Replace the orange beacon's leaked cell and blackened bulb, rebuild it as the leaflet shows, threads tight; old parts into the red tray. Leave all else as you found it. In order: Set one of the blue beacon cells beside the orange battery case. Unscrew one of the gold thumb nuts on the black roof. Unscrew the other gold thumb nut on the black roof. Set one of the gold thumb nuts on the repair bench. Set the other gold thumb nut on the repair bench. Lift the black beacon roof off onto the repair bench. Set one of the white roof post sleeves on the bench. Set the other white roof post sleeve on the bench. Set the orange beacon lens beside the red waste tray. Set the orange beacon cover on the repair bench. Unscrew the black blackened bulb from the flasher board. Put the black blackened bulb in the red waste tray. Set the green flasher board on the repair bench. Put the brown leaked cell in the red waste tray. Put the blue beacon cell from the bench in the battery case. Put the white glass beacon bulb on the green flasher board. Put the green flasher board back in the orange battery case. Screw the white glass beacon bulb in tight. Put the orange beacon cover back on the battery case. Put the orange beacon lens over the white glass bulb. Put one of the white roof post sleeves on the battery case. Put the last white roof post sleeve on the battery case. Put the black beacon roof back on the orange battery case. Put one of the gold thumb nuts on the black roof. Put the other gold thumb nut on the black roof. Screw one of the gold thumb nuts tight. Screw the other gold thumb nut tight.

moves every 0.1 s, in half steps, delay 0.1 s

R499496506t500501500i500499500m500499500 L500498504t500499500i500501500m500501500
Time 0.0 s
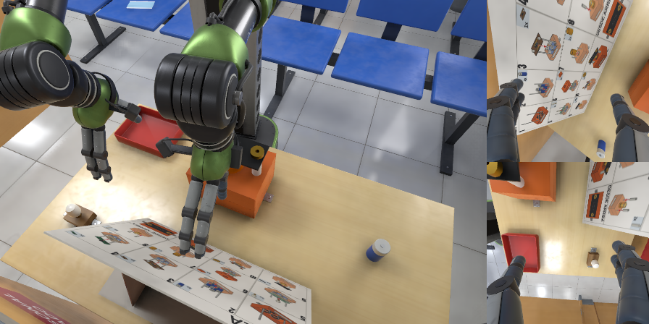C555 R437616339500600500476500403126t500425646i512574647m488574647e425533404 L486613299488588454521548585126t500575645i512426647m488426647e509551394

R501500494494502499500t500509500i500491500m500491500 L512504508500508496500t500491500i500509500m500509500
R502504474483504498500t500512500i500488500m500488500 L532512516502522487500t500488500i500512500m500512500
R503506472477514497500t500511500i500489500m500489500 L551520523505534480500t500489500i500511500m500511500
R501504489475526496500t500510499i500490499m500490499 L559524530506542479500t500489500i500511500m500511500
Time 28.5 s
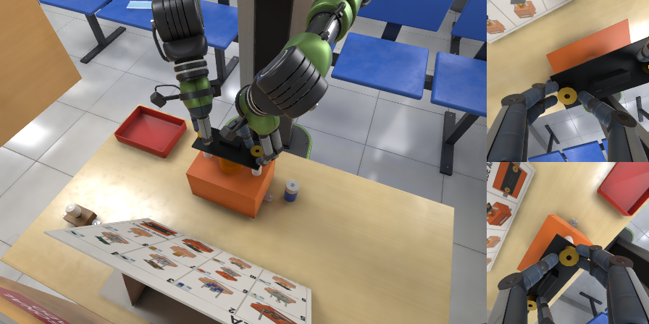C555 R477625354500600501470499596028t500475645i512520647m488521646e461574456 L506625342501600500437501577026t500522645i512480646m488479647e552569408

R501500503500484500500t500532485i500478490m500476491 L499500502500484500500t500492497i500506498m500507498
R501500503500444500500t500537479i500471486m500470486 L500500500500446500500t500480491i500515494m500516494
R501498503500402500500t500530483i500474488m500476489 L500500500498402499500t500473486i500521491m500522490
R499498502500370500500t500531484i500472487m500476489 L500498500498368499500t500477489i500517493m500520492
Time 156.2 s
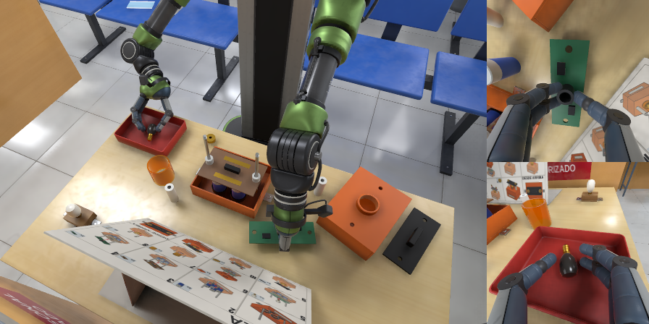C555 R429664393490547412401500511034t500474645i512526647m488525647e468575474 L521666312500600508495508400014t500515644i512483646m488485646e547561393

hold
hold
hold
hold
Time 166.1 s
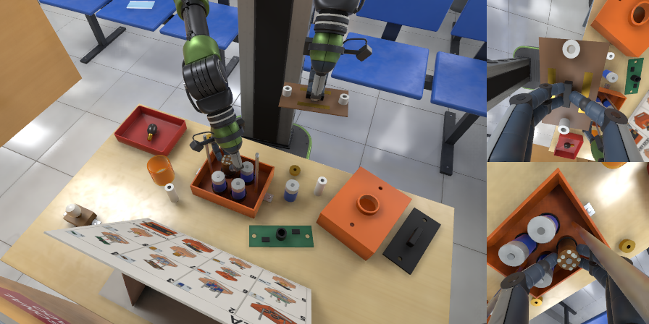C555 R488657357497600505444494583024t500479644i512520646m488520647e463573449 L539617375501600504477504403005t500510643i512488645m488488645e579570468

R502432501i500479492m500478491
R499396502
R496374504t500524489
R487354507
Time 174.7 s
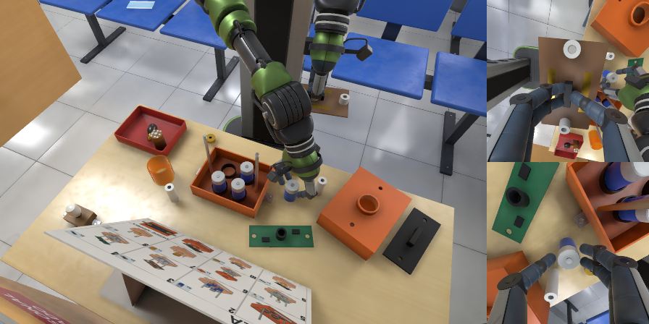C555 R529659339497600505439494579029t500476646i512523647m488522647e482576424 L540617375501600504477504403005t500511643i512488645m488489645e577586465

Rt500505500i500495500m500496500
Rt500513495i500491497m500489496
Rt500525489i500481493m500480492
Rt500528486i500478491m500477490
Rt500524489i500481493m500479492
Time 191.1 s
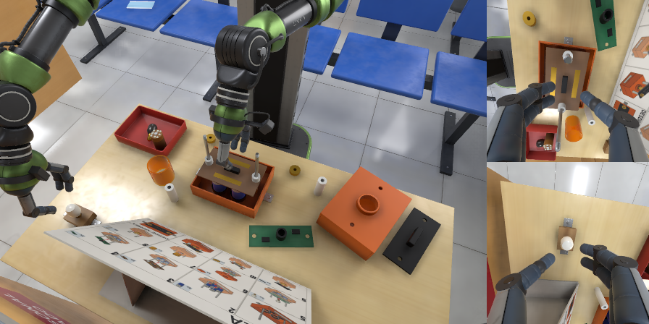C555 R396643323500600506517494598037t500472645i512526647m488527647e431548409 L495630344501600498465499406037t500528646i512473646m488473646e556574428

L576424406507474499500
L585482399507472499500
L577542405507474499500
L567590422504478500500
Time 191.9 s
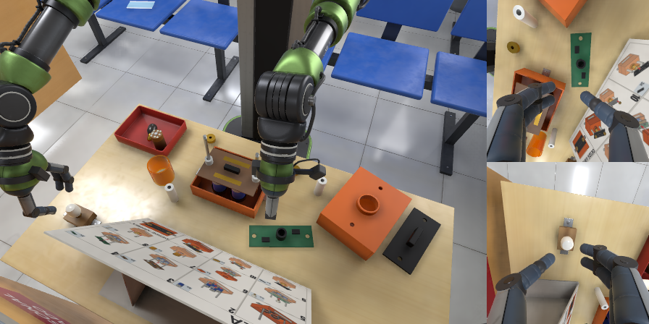C555 R396643323500600506517494598037t500472645i512526647m488527647e432549409 L516646317500600507490507401037t500528646i512473646m488473646e552570410

L536614460500488500500
L525582472
L514546485
L506518496498498499500
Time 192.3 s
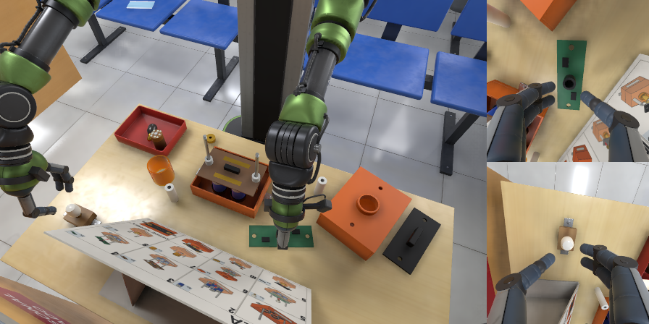C555 R396643323500600506517494598037t500472645i512526647m488527647e432549409 L520660312500600507494507400037t500528646i512473646m488473646e550565399

hold
hold
R503496504
L502498501
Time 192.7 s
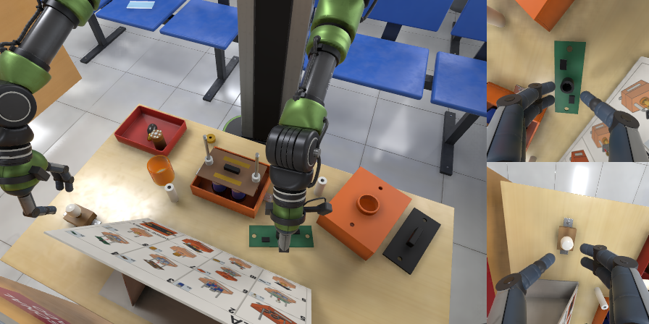C555 R396643323500600506517494598037t500472645i512526647m488527647e432549409 L520660312501600507495507400037t500528646i512473646m488473646e549565398

R504502502e496496494
R503510504e496504494 Le501514503
R503522504e496516494 Le504528509
R503530504e496528494 L503496504e506542514
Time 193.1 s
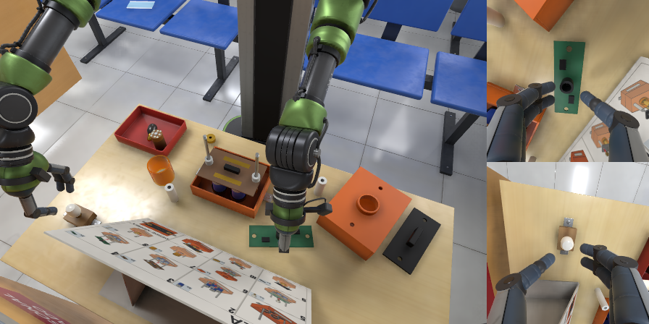C555 R396646323500600506517494598037t500472645i512526647m488527647e432550409 L520660312501600507495507400037t500528646i512473646m488473646e550567399

R501538503e496536494 L501496503e507552517
R501542503e496540494 Le506556514
R501544503e496542494 Le505556512
R501542503e497540496 Le504552509
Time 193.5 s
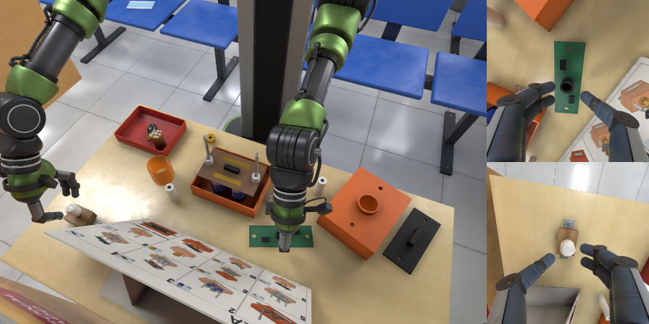C555 R396653323501600506517494598037t500472645i512526647m488527647e431557409 L520660312501600506495506400037t500528646i512473646m488473646e551576403

R503536504e497536496 L501500503e504544506
R503528504e497526496 Le503534504
R503518504e498516495
hold
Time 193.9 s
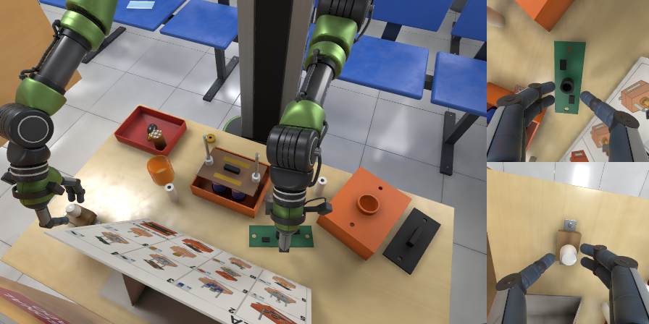C555 R396658323500600506517494598037t500472645i512526647m488527647e432563409 L520660312501600507495507400037t500528646i512473646m488473646e552582405

hold
hold
hold
R503498504498500499500t500507500i500495500m500494500
R502500505t500510500
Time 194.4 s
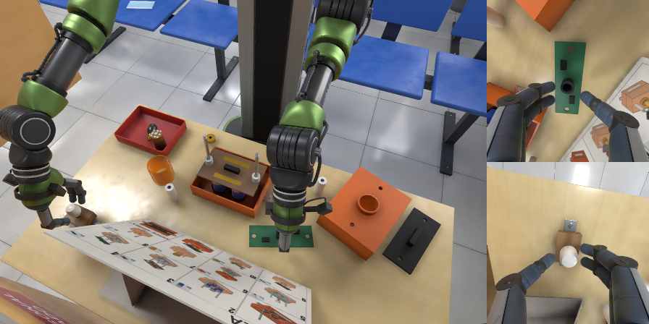C555 R397658323501600505517495598033t500475645i512525647m488524647e432564409 L520660312501600507495507400037t500528646i512473646m488473646e552583405

R502500505t500507500i500495500
Rt500505500i500495500m500494500
Ri500495500
Rt500506498i500495498m500494498
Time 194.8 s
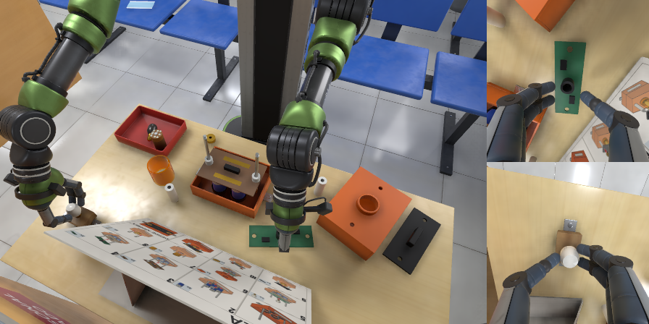C555 R396659323501600505517495598022t500480646i512519647m488519647e432564409 L520660312501600507495507400037t500528646i512473646m488473646e552583405

Rt500518492i500487495m500486494
Rt500527486i500481492m500480491
Rt500523489i500484494m500482493
Ri500483494
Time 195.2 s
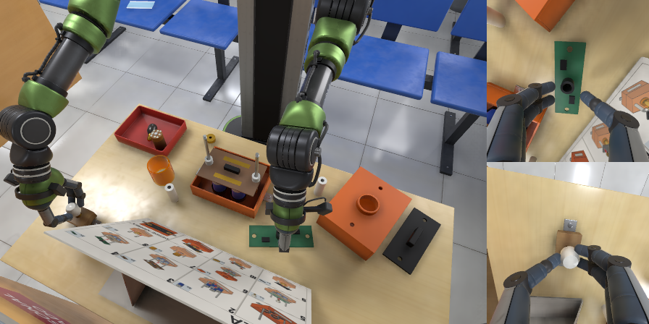C555 R396659323501600505517495598017t500483644i512518646m488518646e432564409 L520660312501600507495507400037t500528646i512473646m488473646e552583405

Rt500522490i500482493m500480492
Rt500523489
hold
R503496504501500498500
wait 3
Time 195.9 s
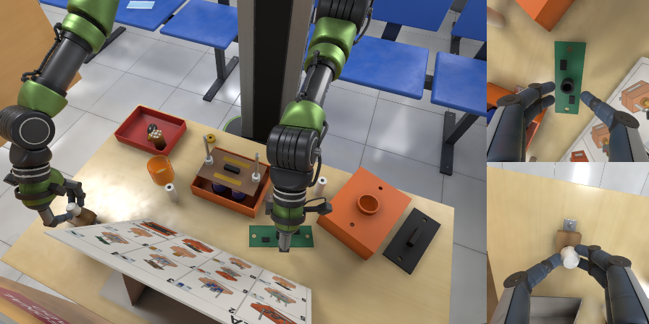C555 R397659324502600506517494598017t500484644i512518646m488518646e431563409 L520660312501600507495507400037t500528646i512473646m488473646e552583405

R501494503
R503488504e498484495 L502500501e497488492
R503478504e498474495 Le496476489
R503468504e498462495 Le495462484
R503458504e499454493 Le494452481
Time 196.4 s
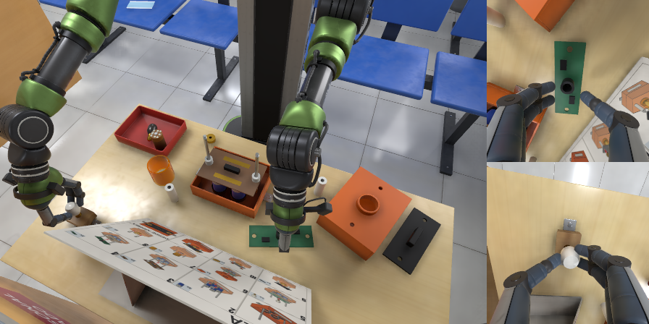C555 R397657323502600506517494598017t500484644i512518646m488518646e431561409 L520660312501600507495507400037t500528646i512473646m488473646e551580404

R503452504e499448493 Le493444479
R503450504e499444493 Le492438476
R503450504e497444492 Le490438475
R501454503e497448492 Le490442475
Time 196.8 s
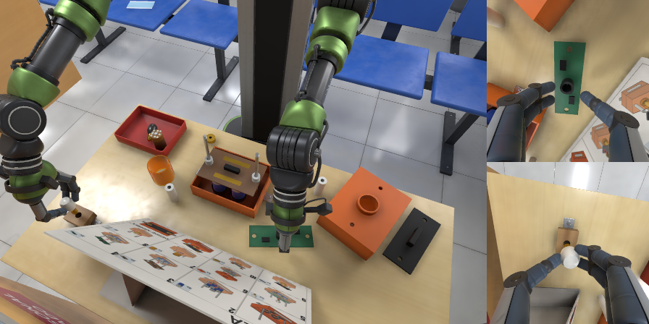C555 R397649324502600505517494598017t500484644i512518646m488518646e431554409 L520660312501600507495507400037t500528646i512473646m488473646e550571401

R501460503e496456494 L501498503e492450476
R501470503e498466495 Le492462480
R503480504e498478495
Re498486495
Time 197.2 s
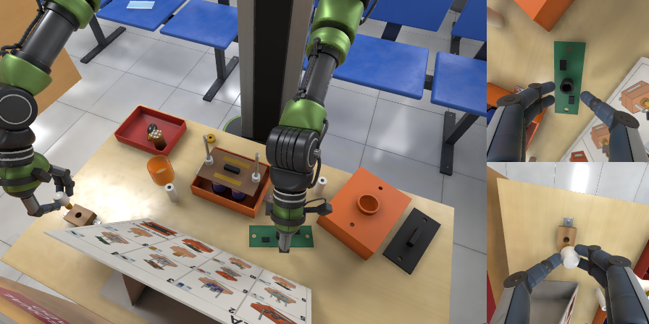C555 R397644323502600505517494598017t500484644i512518646m488518646e431549409 L520660312501600507495507400037t500528646i512473646m488473646e549565398

hold
hold
L503508504499496502500
L504522504499492502500
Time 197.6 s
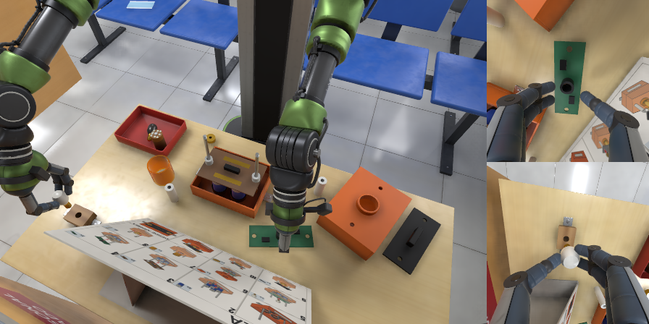C555 R397644323502600506517494598017t500484644i512518646m488518646e431548409 L520661312500600507496507400037t500528646i512473646m488473646e549564398

L504534504
L503536504502494501500
Rt500522490i500481493m500479491 L501528503
L501518503500498500500
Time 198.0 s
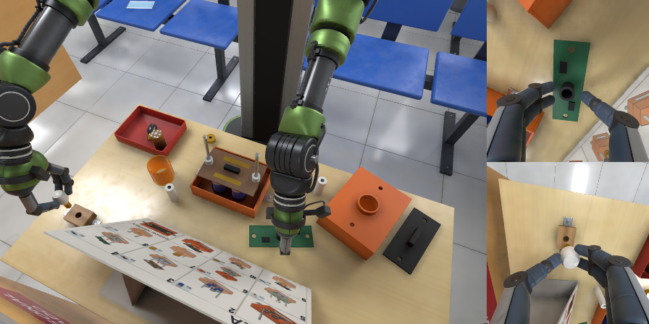C555 R397644323502600506517494598017t500483644i512518646m488518646e431548409 L521667312500600507499507400037t500528646i512473646m488473646e547562394

hold
hold
hold
hold
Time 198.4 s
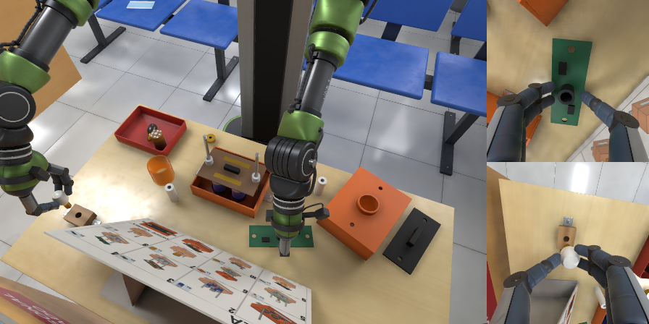C555 R397644323502600506517494598017t500483644i512518646m488518646e431548409 L521667312500600507499507400037t500528646i512473646m488473646e547561393

hold
Lt500496500i500503500m500504500
Lt500488500i500511500m500512500
Lt500489500
Lt500495498i500503499m500503499
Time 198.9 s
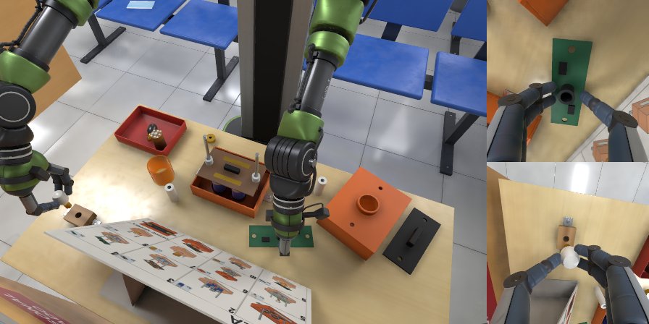C555 R397644323502600506517494598017t500483644i512518646m488518646e431548409 L521667312500600507499507400026t500521646i512478646m488479647e547561393

Lt500483493i500513496m500513496
Lt500475487i500519492m500519492
Lt500471485i500525490m500524490
L501490503t500471483i500527488m500525488
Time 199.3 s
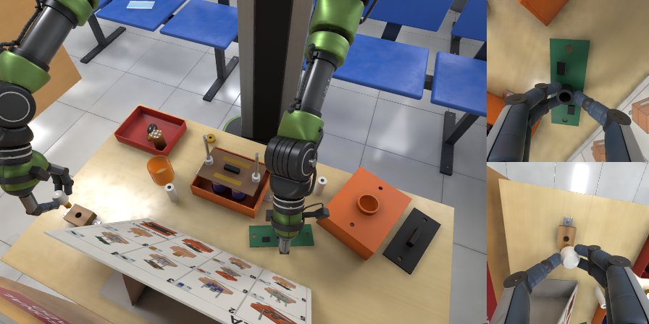C555 R397644323502600506517494598017t500483644i512518646m488518646e431548409 L521667312500600507499507400013t500514643i512482646m488485645e547561393

L502464501t500473485i500526488m500523489
L501432503t500476487i500524490m500521491
L499400506t500479490i500521491m500518492
L494380517500504500500i500522491m500519492
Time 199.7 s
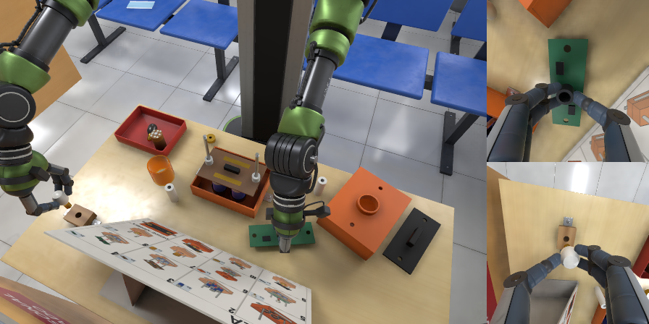C555 R397644323502600506517494598017t500483644i512518646m488518646e431548409 L521661312500600507500507400013t500514643i512482646m488485645e550565399

L478368534500510500500t500476488i500524490m500521491
Rt500521491i500482493 L462360553500516500500
L449358566500520500500
L442358574502524501500t500477488i500523490m500520491
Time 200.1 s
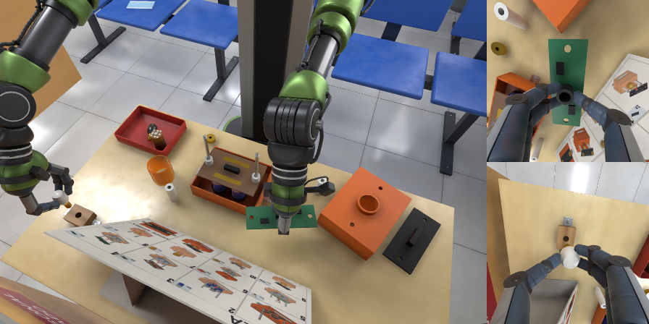C555 R397644324502600506517494598018t500483644i512518646m488518646e431548409 L516638318500600506493506400013t500514643i512483646m488485645e553570411

L433372585503526499500
L424392596503530499500t500478489i500522490m500519491
L413428611503534499500
L406462619502538501500
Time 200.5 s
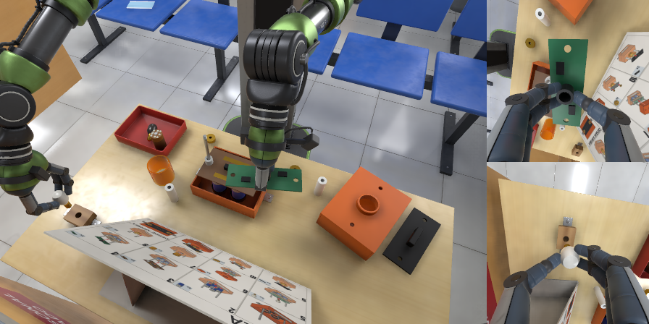C555 R397644324502600506517494598018t500483644i512518646m488518646e431548409 L506620330501600506480506402013t500514643i512483646m488485645e553572420

L415500605502534501500
L436522582502526501500
L462526548t500479490
L483520525502508501500
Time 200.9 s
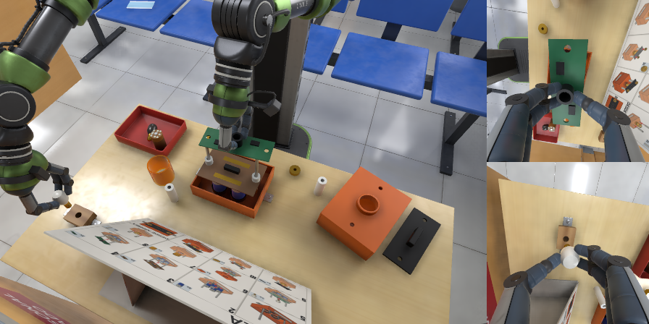C555 R397644324502600506517494598018t500483644i512518646m488518646e431548409 L492620347502600506462506408013t500514643i512483646m488485645e554574426

hold
hold
L502500501
hold
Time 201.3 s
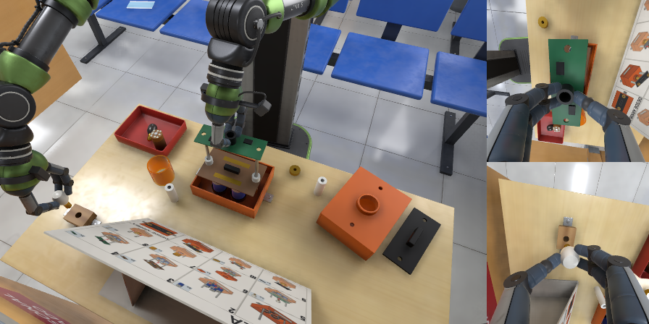C555 R397644323502600506517494598018t500483644i512518646m488518646e431548409 L491622348502600506461507408013t500514643i512483646m488485645e554574426

hold
L499500502501504498500
L497502501503512495500
L496504500504514493500
L497508501
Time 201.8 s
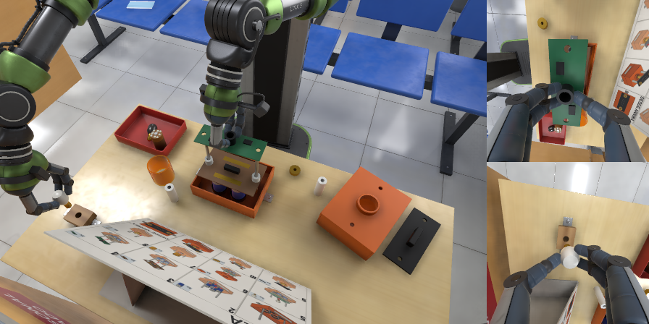C555 R397644324502600506517494598018t500483644i512518646m488518646e431548409 L491622348505600508456509411013t500514643i512483646m488485645e553573425

L500510500501506498500
L502512501
L504510502
hold
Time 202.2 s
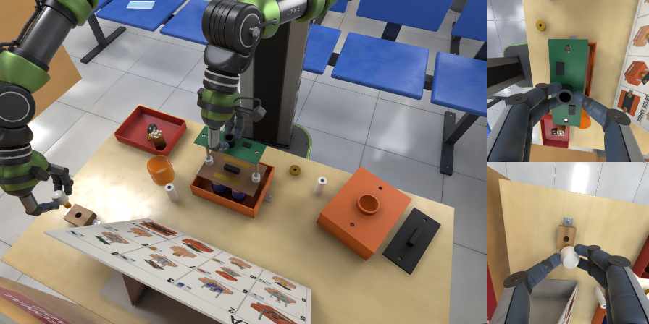C555 R397644324502600506517494598018t500483644i512518646m488518646e431548409 L491624348506600508454510412013t500514643i512483646m488485645e552573424

L501502503
hold
hold
L502498501
L502502501
